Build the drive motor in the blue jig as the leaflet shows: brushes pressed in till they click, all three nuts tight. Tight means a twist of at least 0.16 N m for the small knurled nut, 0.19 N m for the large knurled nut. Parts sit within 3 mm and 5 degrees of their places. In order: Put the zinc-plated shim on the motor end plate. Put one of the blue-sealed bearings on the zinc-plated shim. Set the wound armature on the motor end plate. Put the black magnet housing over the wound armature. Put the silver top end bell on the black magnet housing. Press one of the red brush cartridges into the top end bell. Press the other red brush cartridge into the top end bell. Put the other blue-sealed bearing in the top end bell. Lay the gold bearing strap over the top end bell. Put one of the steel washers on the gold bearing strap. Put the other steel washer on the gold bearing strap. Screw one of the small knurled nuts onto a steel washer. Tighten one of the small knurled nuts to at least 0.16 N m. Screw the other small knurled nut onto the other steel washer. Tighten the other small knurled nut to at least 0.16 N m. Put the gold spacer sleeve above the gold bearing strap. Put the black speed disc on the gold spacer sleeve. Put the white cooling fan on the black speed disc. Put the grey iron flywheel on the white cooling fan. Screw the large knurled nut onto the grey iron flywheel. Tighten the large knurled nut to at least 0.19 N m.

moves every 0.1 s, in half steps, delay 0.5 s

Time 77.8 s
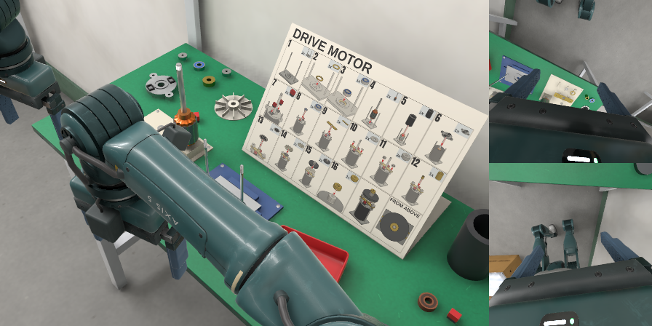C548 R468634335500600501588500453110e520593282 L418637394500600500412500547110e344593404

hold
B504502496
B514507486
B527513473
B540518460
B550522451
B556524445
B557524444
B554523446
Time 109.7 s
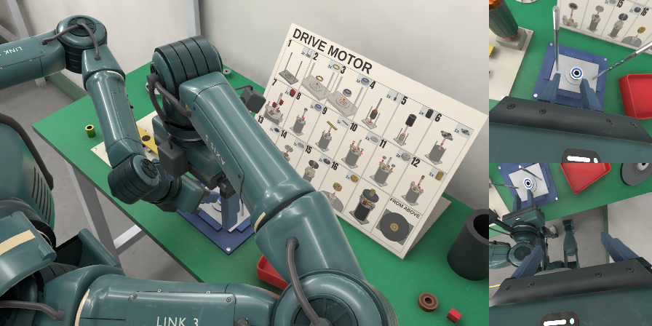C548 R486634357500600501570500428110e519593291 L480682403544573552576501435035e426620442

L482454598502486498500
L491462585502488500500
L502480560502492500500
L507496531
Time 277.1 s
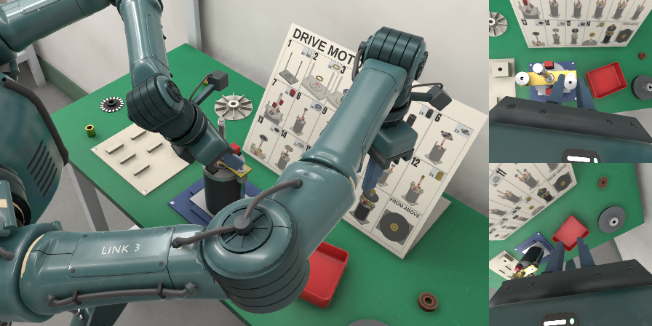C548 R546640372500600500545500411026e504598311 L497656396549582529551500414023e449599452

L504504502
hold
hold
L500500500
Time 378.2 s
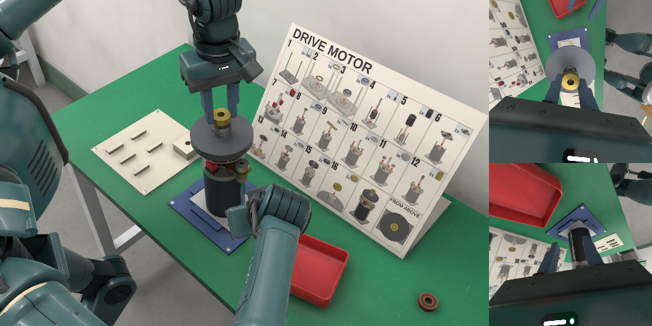C548 R505672377485582556404501473044e493618275 L492640406500600500402500480031e441591461

L500498498502618498500
L500498498500618500500
L500498498500616500500
L500498498502600500500e502506500
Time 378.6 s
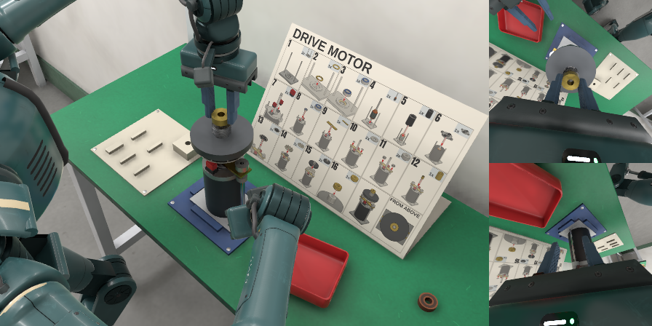C548 R505672377485582556404501473044e493617275 L492640406500600499421500561031e442594462

L500498498502556500500
L500498500500520500500
hold
hold
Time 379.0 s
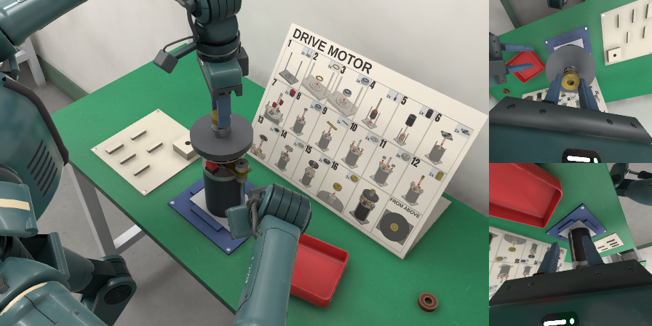C548 R505672377485582556404501473044e493617275 L492640406500600500493500600031e443599462

hold
L500498498500498500510
hold
hold
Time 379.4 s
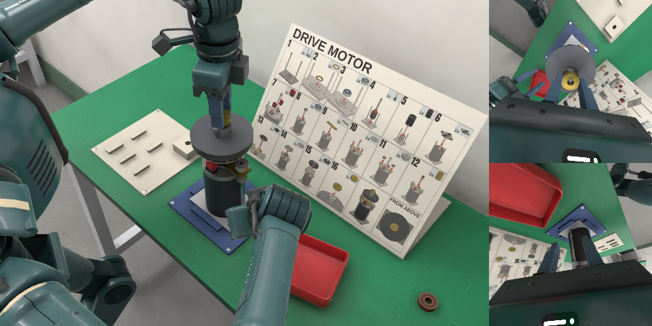C548 R505672377485582556404501473044e493617275 L492640406500600499529501596031e443599462

hold
L500500502500484500500
L500500502500440500500
L500500500500402500500
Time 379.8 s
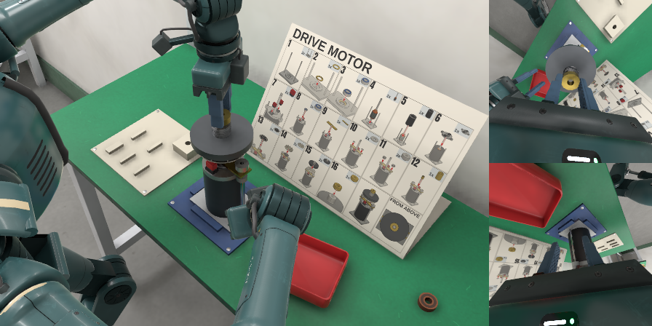C548 R505672377485582556404501473044e493617275 L492640406500600499528501596040e443599462

L500500500500386500500
L500500500498382500500
L500500500498382500500
L500500500498382500500e492476497
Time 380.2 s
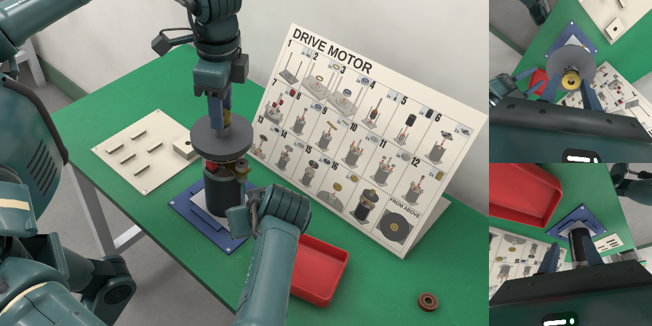C548 R505672377485582556404501473044e493617275 L492640406500600499510501599041e443598462

L500500500500382500500
L500500500498384500500
L500500500498382500500
L500500500498384500500
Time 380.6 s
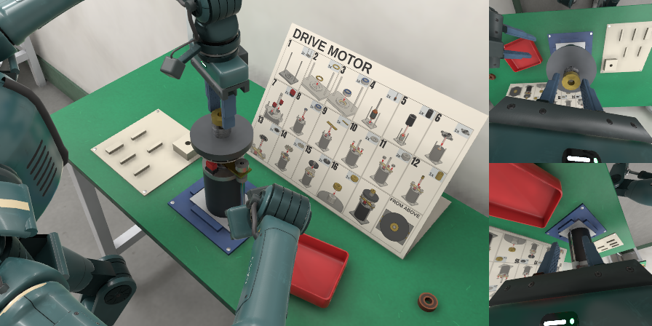C548 R505672377485582556404501473044e493617275 L492640406500600499433501575041e442595462

L500500500500384500500
L500500500500382500500
L500500500498382500500e489472493
L500500500498384500500
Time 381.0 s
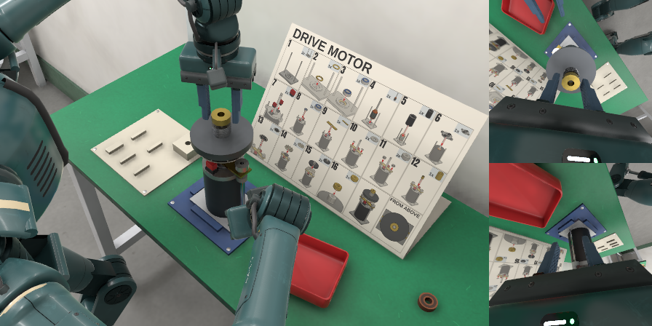C548 R505672377485582556404501473044e493618275 L492640406500600499400500499041e441591461

L498500500500382500500
L500500500500382500500
L500500500498382500500
L500500500498384500500
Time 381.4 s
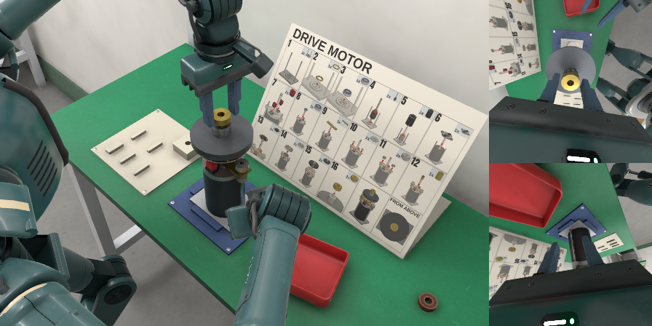C548 R505672377485582556404501473044e493618275 L492640406500600500434500425041e439586460

L500500500500382500500
L500500500500382500500
L500500500498384500500e486468481
L500500500498384500500
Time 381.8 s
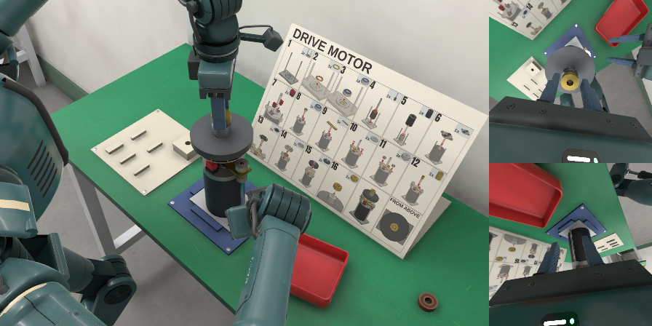C548 R505672377485582556404501473044e493618275 L492640406500600500513500401041e437581458

L500498500498382500500
L500498500500382500500
L500500500500384502500
L500500500498400502460
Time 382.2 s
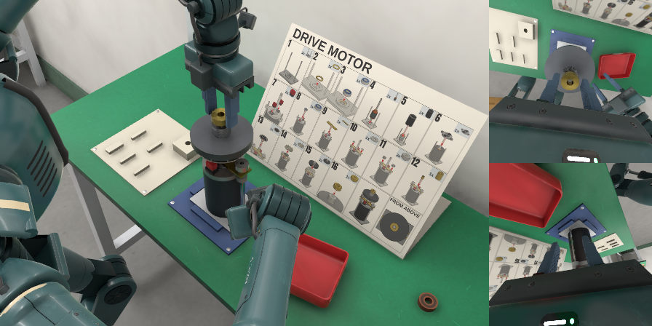C548 R505672377485582556404501473044e493618275 L492640406501600500583499444041e435575455

L500500500498444500500
hold
hold
L500500500500518500500
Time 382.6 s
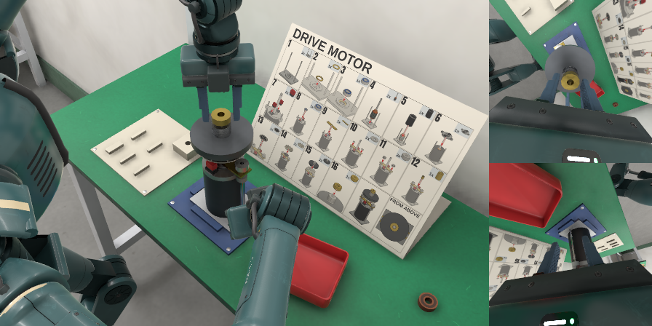C548 R505672377485582556404501473044e493618275 L492640406501600500597500525041e432569450

L500500500502560500500
L500500500502598500500
L500500500502616500500
L500500500500618500500
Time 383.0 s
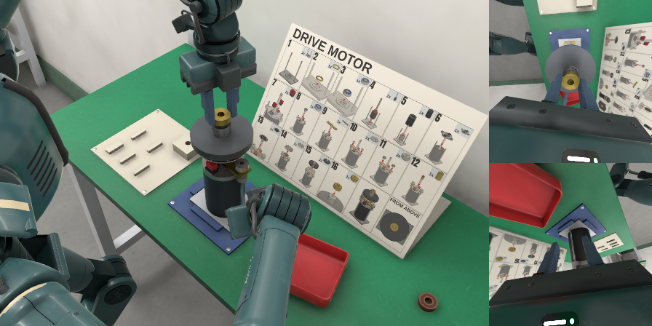C548 R505672377485582556404501473044e493618275 L492640406500600499588500548031e431567449

L500500500500616500500e510524519
L500500500502618498500
L500500500502618498500
L502500500500618500500
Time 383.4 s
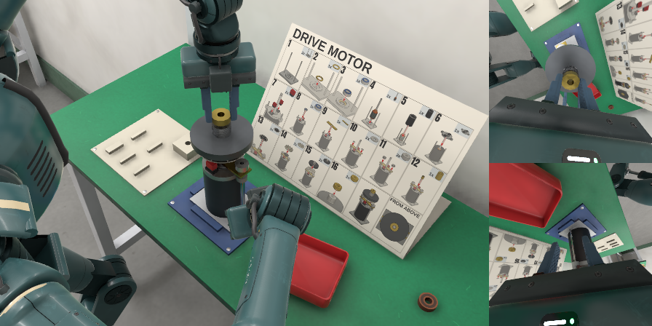C548 R505672377485582556404501473044e493618275 L492640406500600500600500490031e433572453

L502500500500618500500
L502500500500618498500
L500500498500618498500e509522509
L502500498502616498500
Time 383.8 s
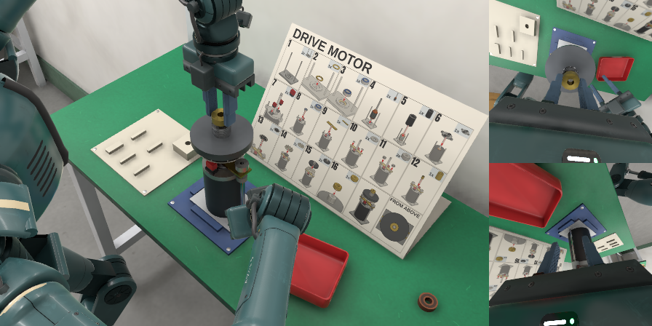C548 R505672377485582556404501473044e493618275 L491640406500600500559500419031e436578457

L502500498502616498500
L502500500502618500500
L502500500500618500500
L502500500500618498500e505516506
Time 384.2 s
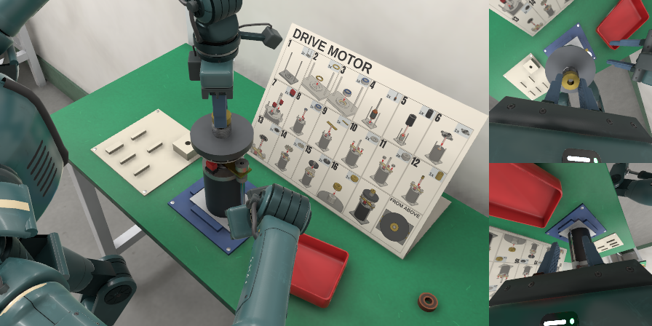C548 R505672377485582556404501473044e493618275 L491640406500600499478499402031e438584460

L500500498502618498500
L500500498502616498500
L502498498500618498500
L502498500500618498500
